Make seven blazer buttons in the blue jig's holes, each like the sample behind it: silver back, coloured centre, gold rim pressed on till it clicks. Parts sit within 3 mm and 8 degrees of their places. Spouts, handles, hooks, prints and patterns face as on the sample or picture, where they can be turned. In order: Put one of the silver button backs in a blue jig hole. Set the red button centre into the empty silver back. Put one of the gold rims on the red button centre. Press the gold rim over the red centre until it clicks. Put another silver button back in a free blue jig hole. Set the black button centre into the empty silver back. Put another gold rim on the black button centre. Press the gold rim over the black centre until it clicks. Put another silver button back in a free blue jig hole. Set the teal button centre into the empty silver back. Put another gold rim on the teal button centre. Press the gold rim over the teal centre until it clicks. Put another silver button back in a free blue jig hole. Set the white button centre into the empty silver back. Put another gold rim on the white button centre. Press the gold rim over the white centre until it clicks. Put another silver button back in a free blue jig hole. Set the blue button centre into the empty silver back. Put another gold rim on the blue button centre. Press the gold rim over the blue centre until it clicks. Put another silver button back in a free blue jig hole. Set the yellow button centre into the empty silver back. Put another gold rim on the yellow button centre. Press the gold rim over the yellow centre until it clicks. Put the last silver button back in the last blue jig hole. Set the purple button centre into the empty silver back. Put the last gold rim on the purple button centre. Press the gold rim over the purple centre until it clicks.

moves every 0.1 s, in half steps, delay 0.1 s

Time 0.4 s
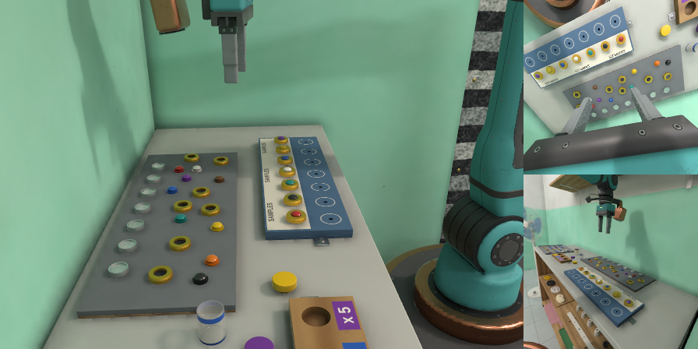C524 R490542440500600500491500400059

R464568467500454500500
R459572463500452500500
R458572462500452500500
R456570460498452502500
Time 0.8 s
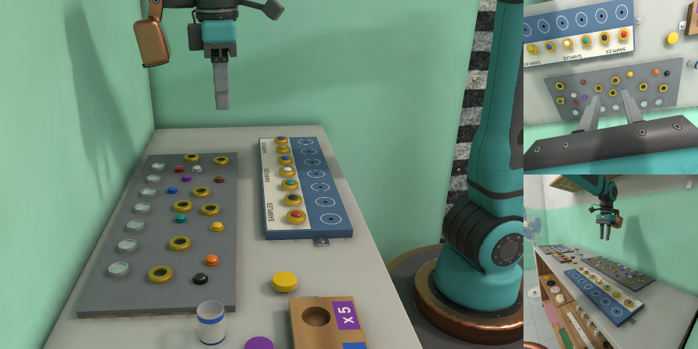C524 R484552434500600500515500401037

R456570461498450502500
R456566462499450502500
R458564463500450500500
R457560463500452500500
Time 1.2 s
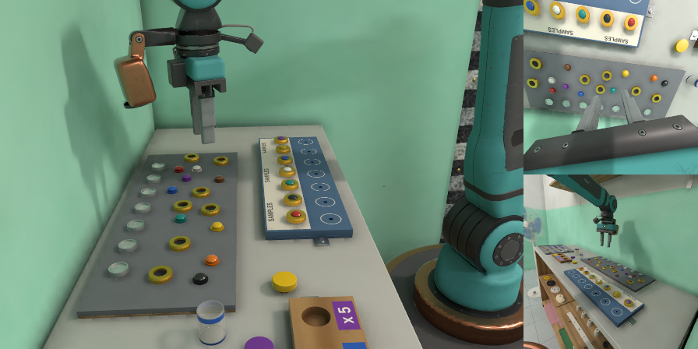C524 R476564428500600500542500409037

R456558462500452500500
R458554461499452502500
R458552462499450502500
R459550462499450502500
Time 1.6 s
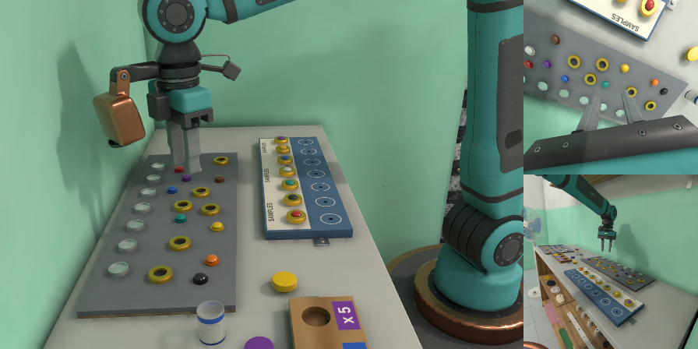C524 R469574422500600500565500424037

R456546462500452500500
R456544462500452500500
R457538460500452500500
R457536462500450500500
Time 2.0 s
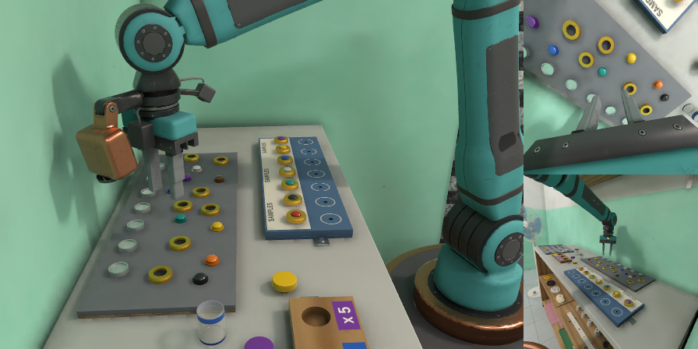C524 R462582415500600501583500444037

R458530463498450501500
R458528463498452501500
R461522465498452501500
R462516467500452500500
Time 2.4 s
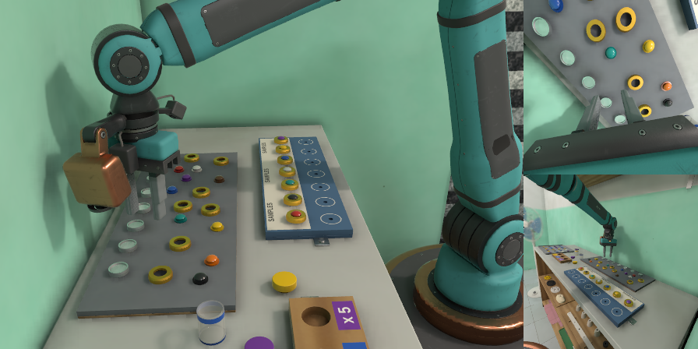C524 R455587409500600500595500469037

R469510472500450500500
R477504478500450500500
R486500488500460500500
hold
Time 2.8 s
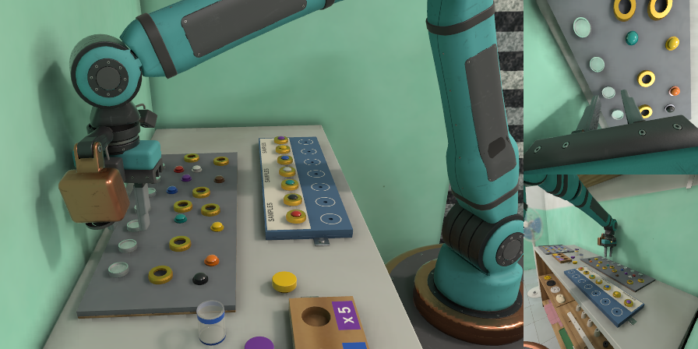C524 R450589405500600500600500496037

hold
hold
R502496500
hold
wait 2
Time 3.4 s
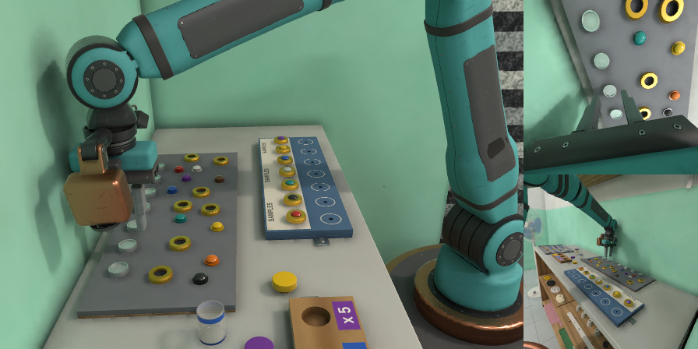C524 R449589404500600500600500503037

R502496502
R504494504
hold
R504494502
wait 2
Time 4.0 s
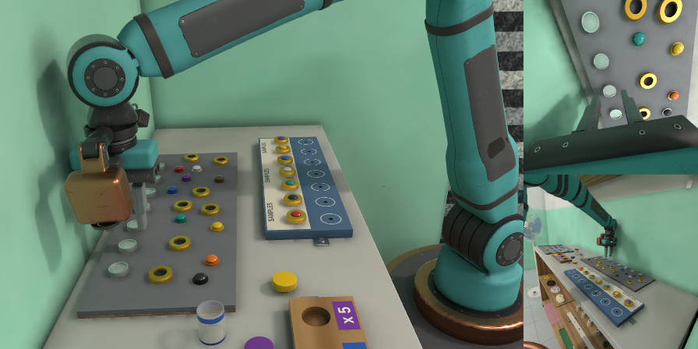C524 R449589404500600500600500503037

R500516502
R498532502
R496542502
R498538502
R502528502
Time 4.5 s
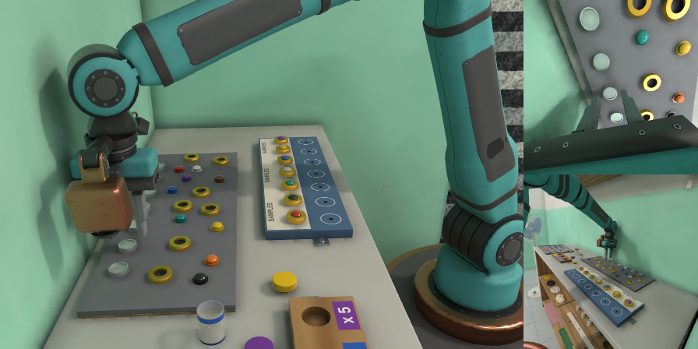C524 R449593404500600500600500503037

R502518502
hold
hold
hold
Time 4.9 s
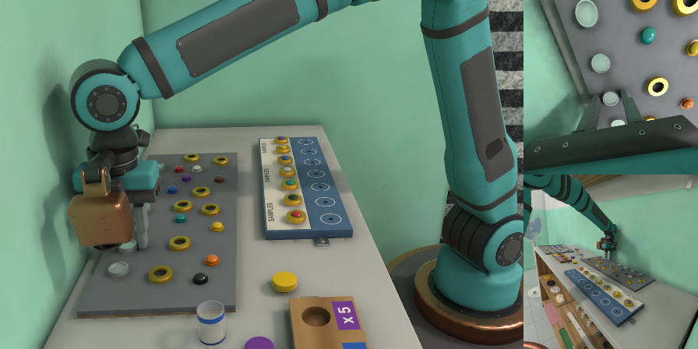C524 R449597404500600500600500503037

R502498500498500500463
hold
hold
hold
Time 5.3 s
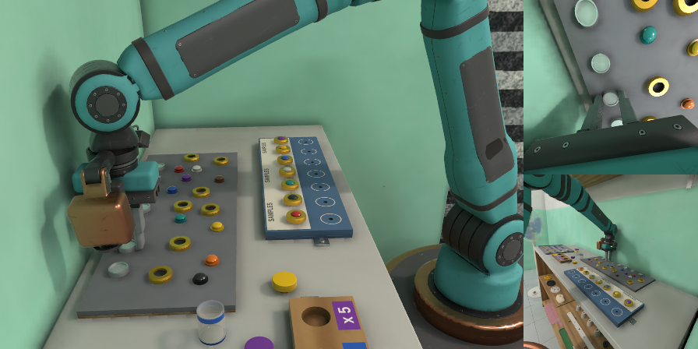C524 R448597404500600500600500503026

hold
R502498502
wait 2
R502474502
R506452502
R524432507
R546428511
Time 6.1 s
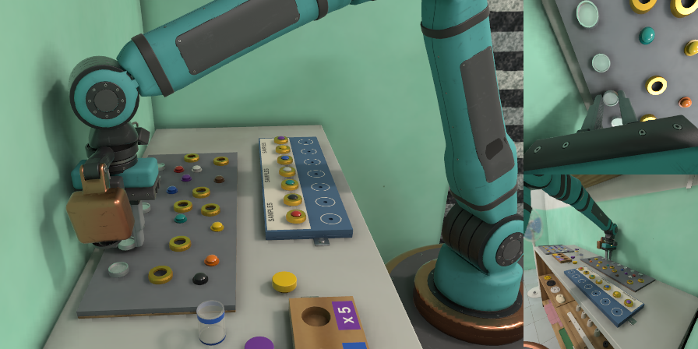C524 R449595404500600500600500503026

R579442518
R605460525
R623476530
R631488532
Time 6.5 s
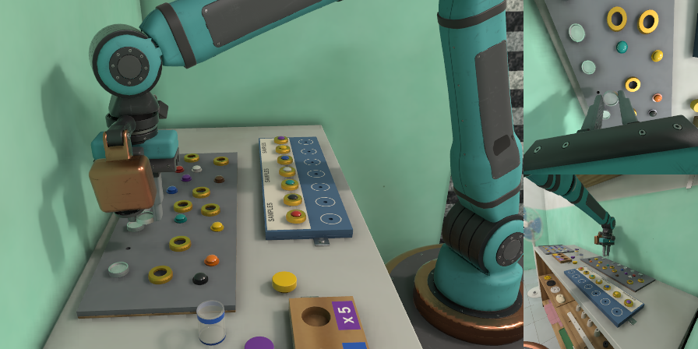C524 R459585407500600500600500503026

R633494532
R635498532
R635498532
R635498530
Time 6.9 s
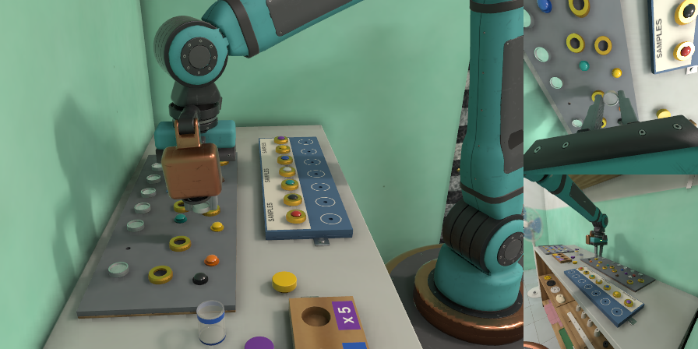C524 R479584411500600500600500503026

R635498530
R635498532
R635500532
R633502532
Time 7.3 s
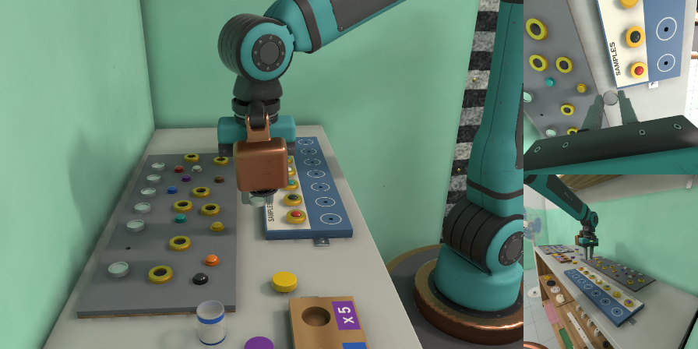C524 R501584416500600500600500503026

R623508530
R609512528
R585516521
R564518514
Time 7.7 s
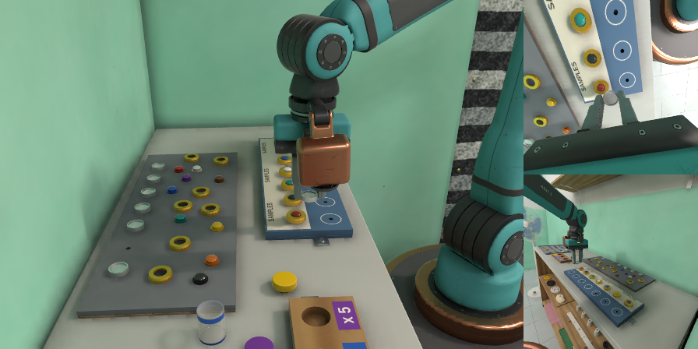C524 R521586421499600500600501503026

R538512509
hold
hold
hold
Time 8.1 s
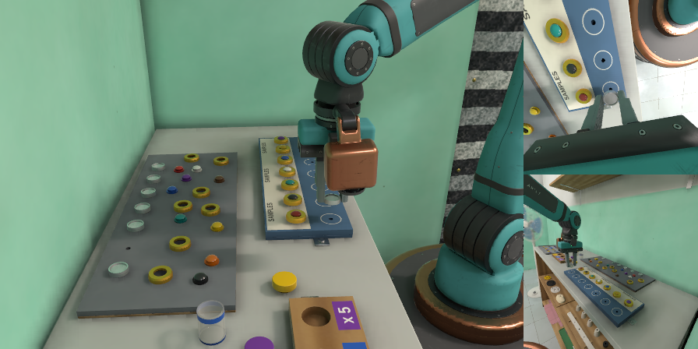C524 R529588423500600500600500503026

hold
hold
hold
R502500500
R502500498
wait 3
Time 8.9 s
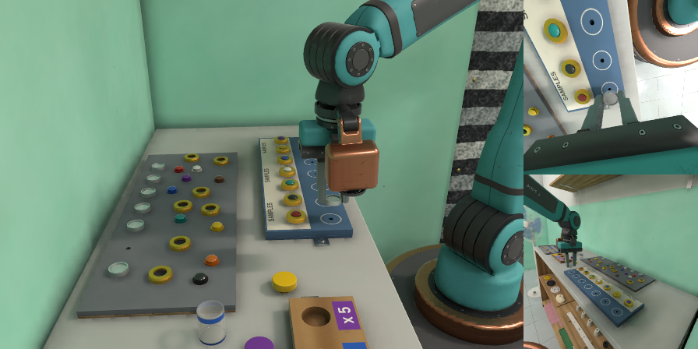C524 R529588423500600500600500503026

R500514502
R498530504
R498538504
R500534502
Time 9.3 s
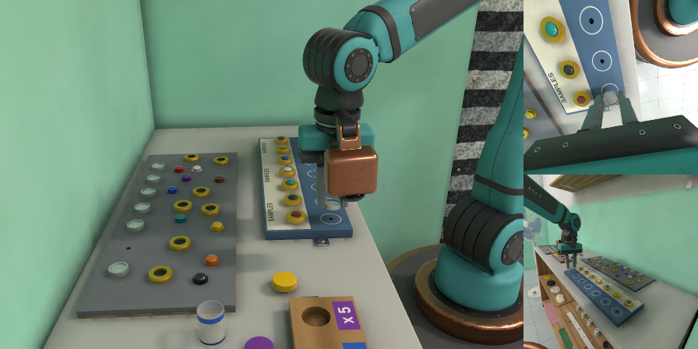C524 R529591423500600500600500503026

R500524500
R502518500
hold
hold
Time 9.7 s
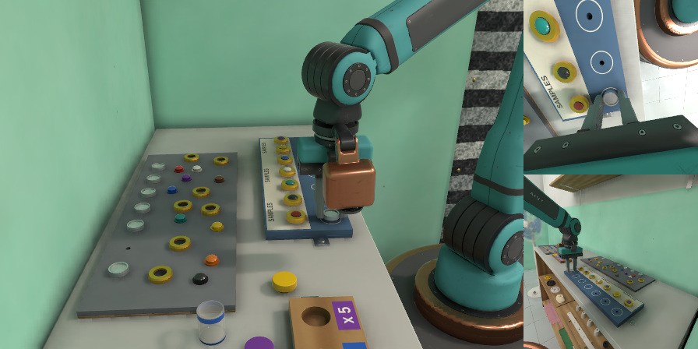C524 R528596423500600500600500503026

hold
hold
R502498502500500500511
hold
hold
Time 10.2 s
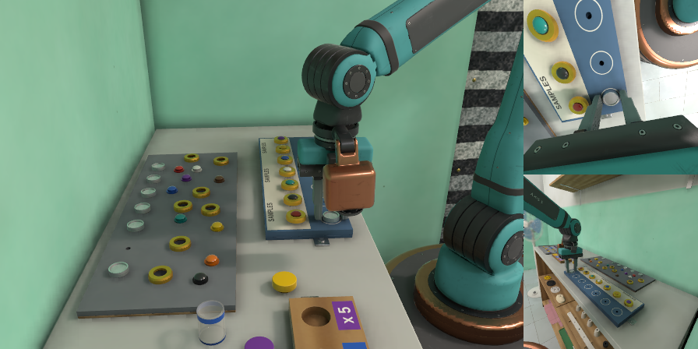C524 R528596423500600500600500503037

hold
R502488500
R502472500
R492456508500496500500
R473446521500490500500
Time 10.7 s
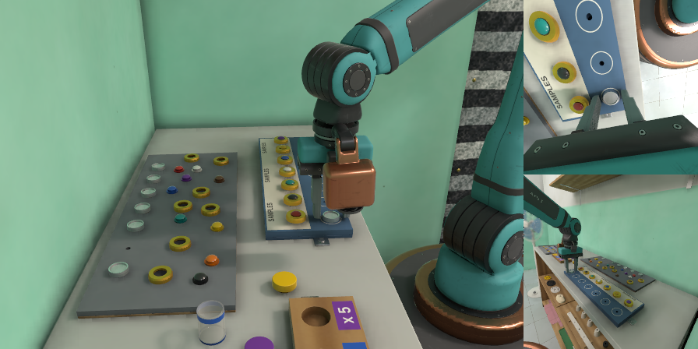C524 R528595423500600500600500503037

R447450540500482500500
R419462560500474500500
R400476575502468500489
R388488584502466500500
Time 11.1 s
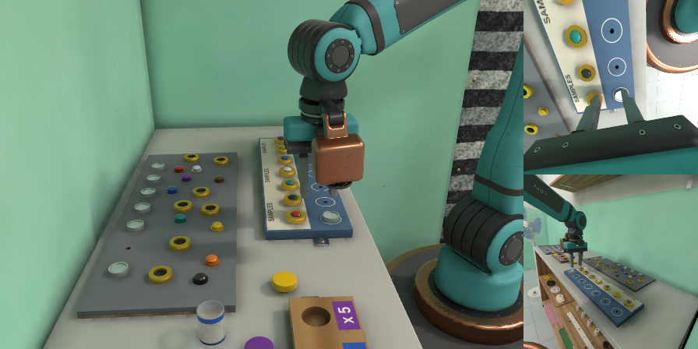C524 R521587428500600499599500511037

R385494587502464502500
R383498590502462502500
R383498589501462502500
R383498590502462501500
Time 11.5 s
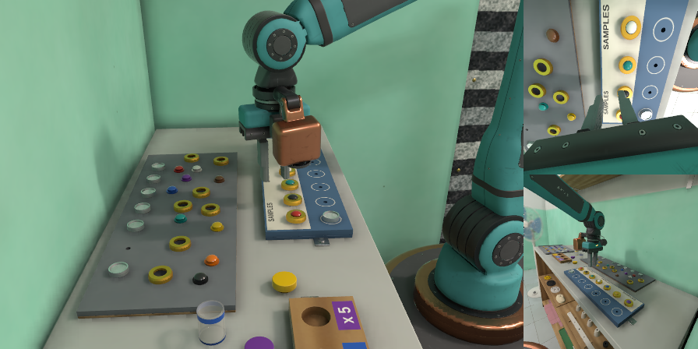C524 R503586441500600499595500531026

R383498588502462501500
R384500589502462501500
R383500589502464501500
R384502590502464501500
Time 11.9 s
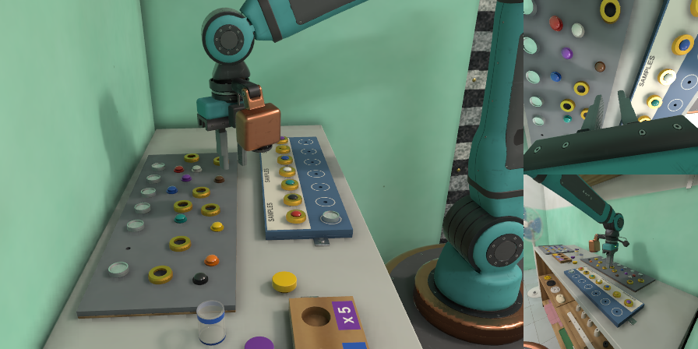C524 R484586455500600500587500550026

R387504586499464502500
R397506579499466502500
R415508565502472501500
R436510548501480501500
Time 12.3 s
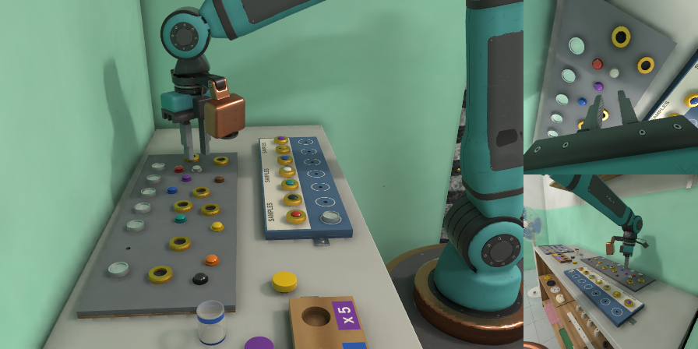C524 R466587469500600499575500566026

R458508532501488501500
hold
R491500508
hold
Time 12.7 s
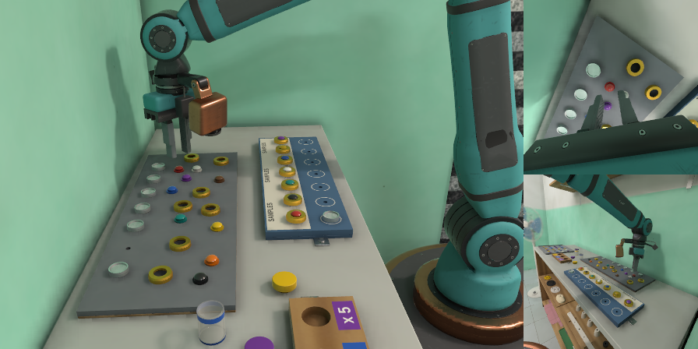C524 R457588475500600500569500573026

hold
hold
R500518500
R499534501
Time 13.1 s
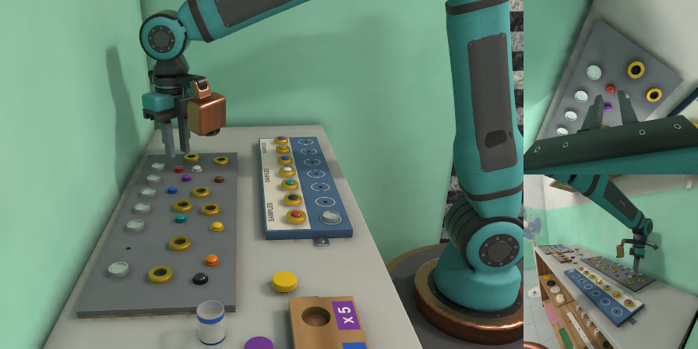C524 R457588476500600500569500573026

R499542501
R499538501
R501528501
R501520501
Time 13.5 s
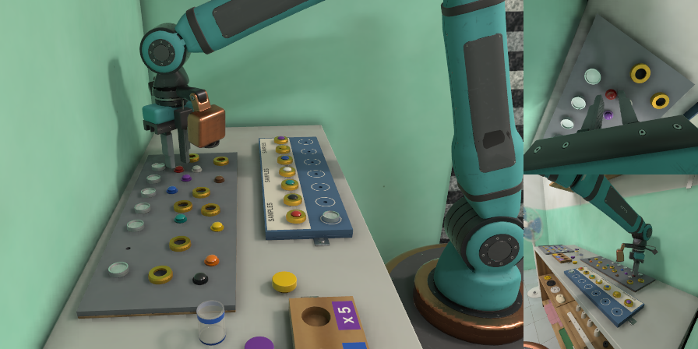C524 R456595476500600500569500573026

hold
hold
hold
R501498499500498500495
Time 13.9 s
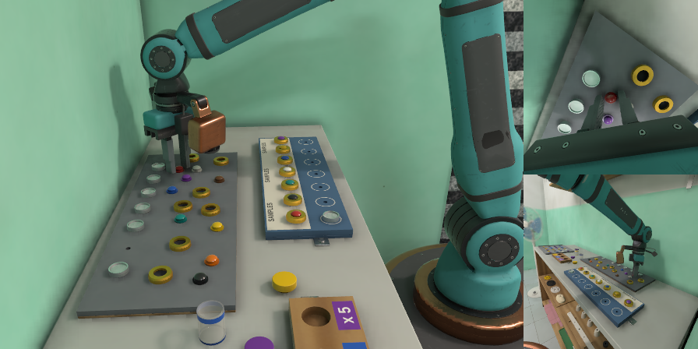C524 R456597476500600500569500573026

hold
R503498500500500500495
hold
R501496501500500500495
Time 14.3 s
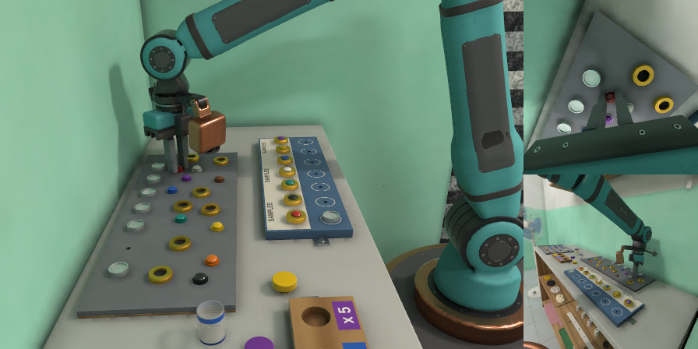C524 R456597476500600500568500573017

hold
hold
hold
R503474500500500500495
R506452497
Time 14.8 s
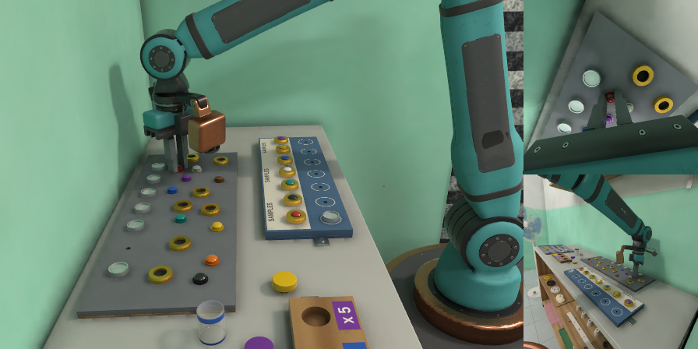C524 R456597476500600500568500573015

R520438487500506500500
R542442472500512500500
R571456450500522500500
R595470432500530500500
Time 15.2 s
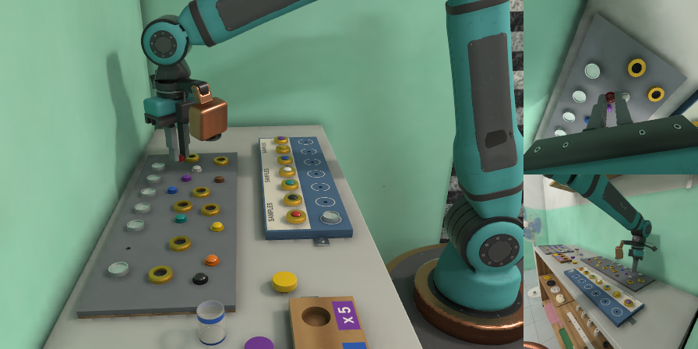C524 R459589474500600500570500571015

R611482418500534500500
R618490414500536500500
R619494413499536502500
R622498412499538502500
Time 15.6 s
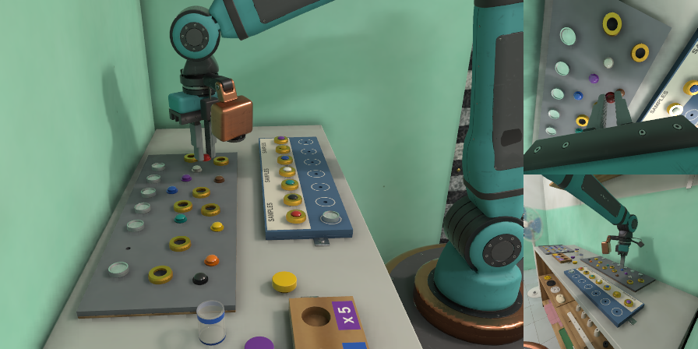C524 R475586462500600501581500558015

R623498412498538499500
R621498412498538499500
R621498413498536499500
R620498413498536499500
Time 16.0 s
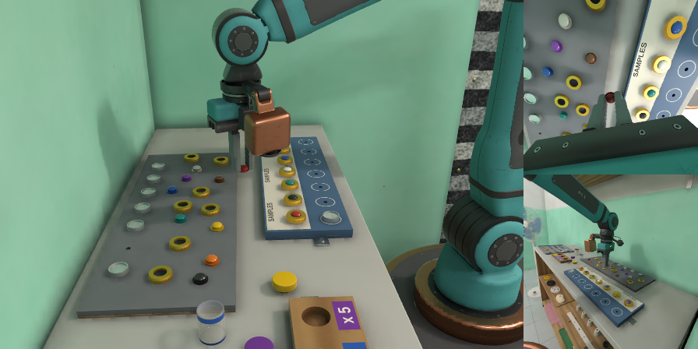C524 R494586448499600501592500540015

R622500413498536499500
R620502414498536499500
R612506420498534499500
R601508429498532500500
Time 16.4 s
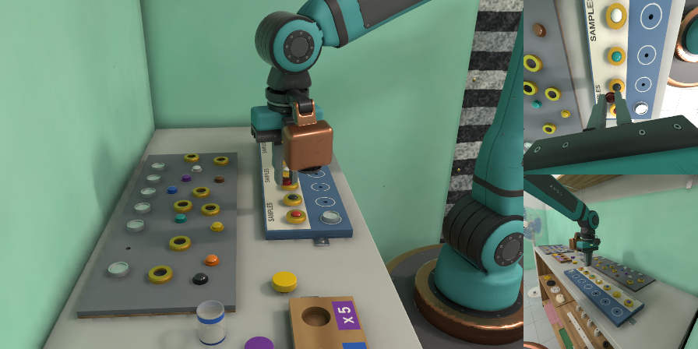C524 R513586434499600501598501520015

R580512444498524498500
R557510460498518498500
R534508477
hold
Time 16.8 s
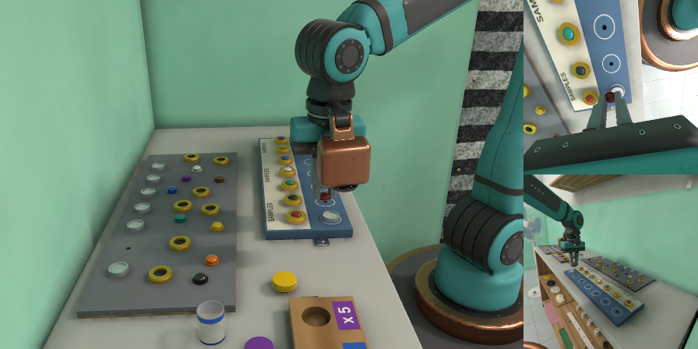C524 R526588424500600500600500506015

hold
hold
hold
R502512500
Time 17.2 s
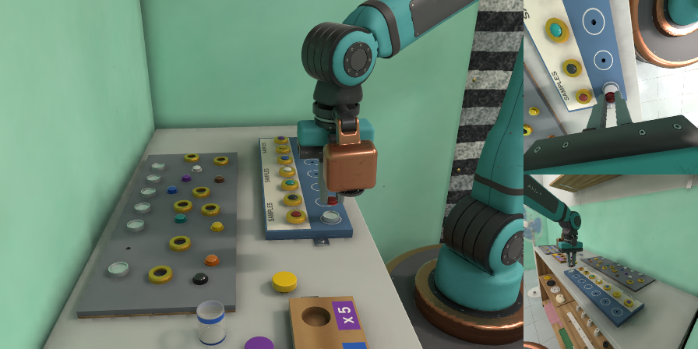C524 R528588423500600500600500503015

R504526502
R504532502
R502530502
R502522500
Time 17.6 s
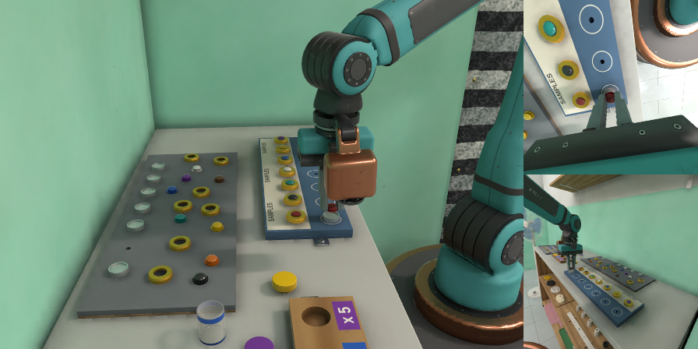C524 R528592423500600500600500504015

R502516500
hold
hold
hold
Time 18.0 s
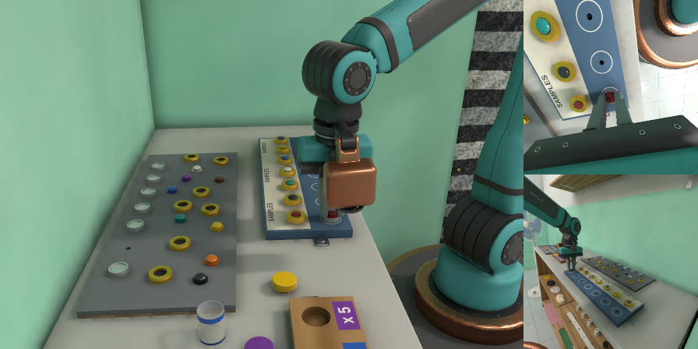C524 R528595423500600500600500504015

R500500500500500500511
hold
hold
R502500500
R502496500
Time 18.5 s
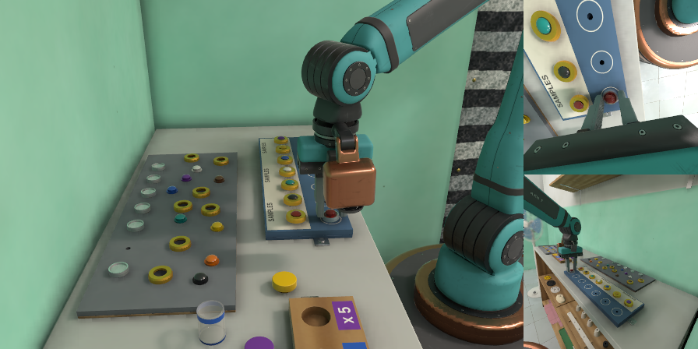C524 R528595423500600500600500504026

R502482500
R500464498
R484452489
R463452479
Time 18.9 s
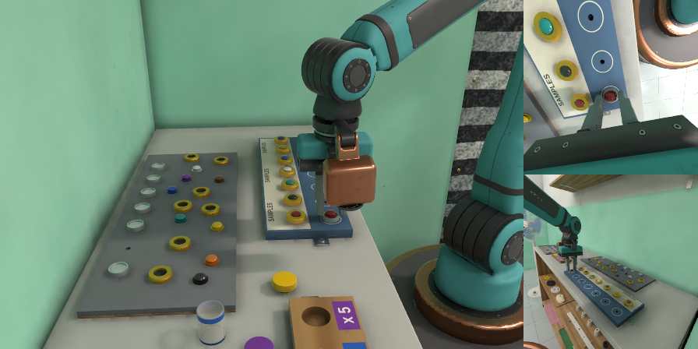C524 R528593423500600500600500504026

R429462460
R406474445500500500517
R390486436
R384494432
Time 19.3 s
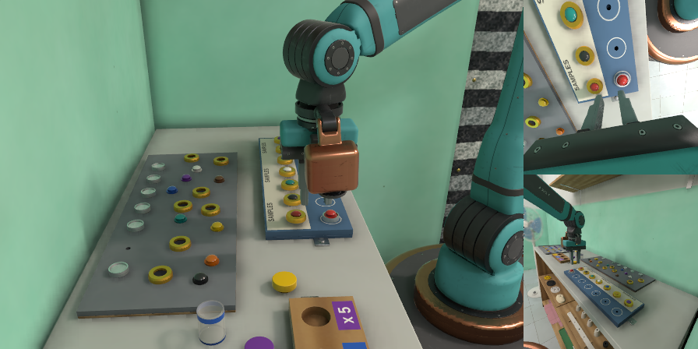C524 R519586417500600500600500504028

R382496430
R380498430500500502500
R380498430
R380498432
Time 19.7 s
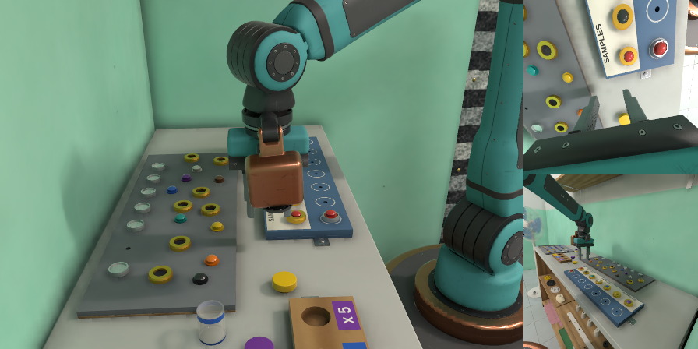C524 R500586406501600500600499503043

R382500432
R382502432
R390506436
R402510443
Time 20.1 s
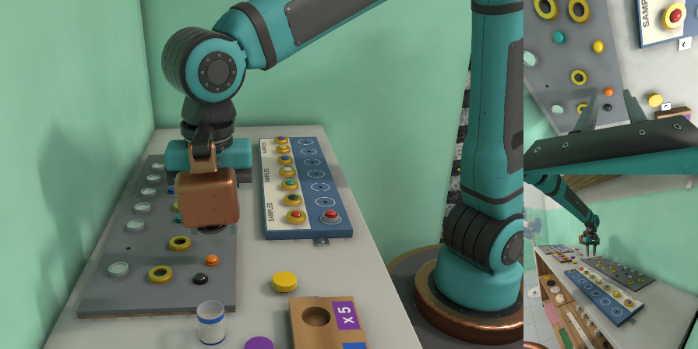C524 R481586395500600500600500503043

R425512455
R447512468
R471508483
hold
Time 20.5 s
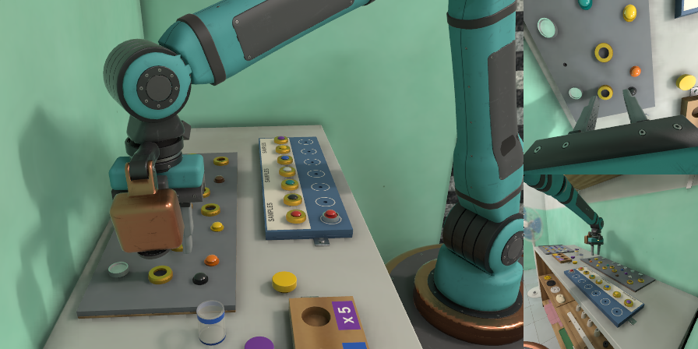C524 R467588387500600500600500503043

hold
hold
hold
R500516502
R498532504
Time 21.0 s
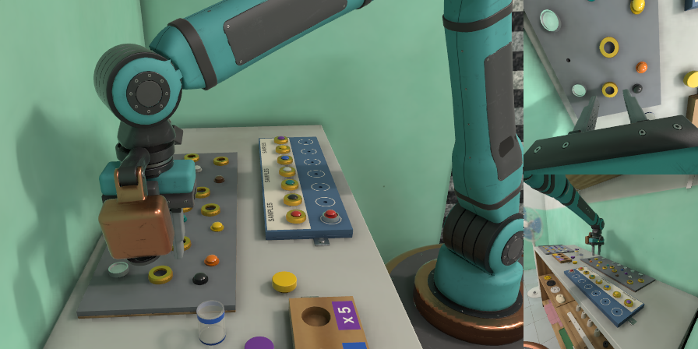C524 R465589386500600500600500503043

R498540504
R498536502
R502528502
R502518502
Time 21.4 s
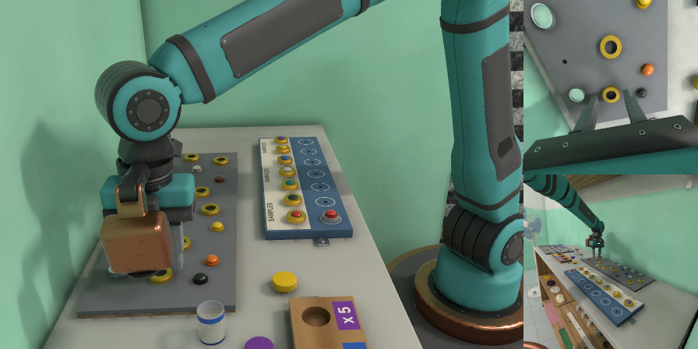C524 R464595386500600500600500503043

hold
R502502502
hold
R502498500500500500460
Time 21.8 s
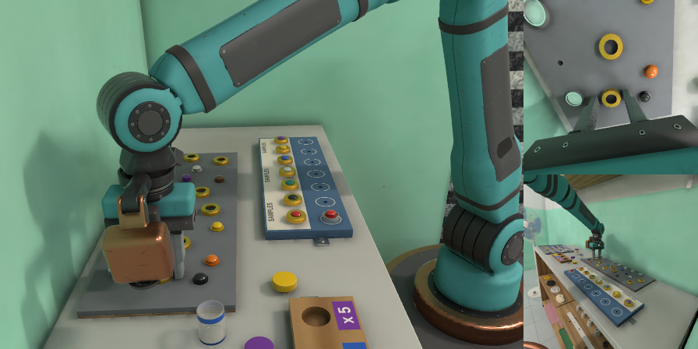C524 R464597386500600500600500503043

R502496500500500500460
R502496500500500500463
hold
hold
hold
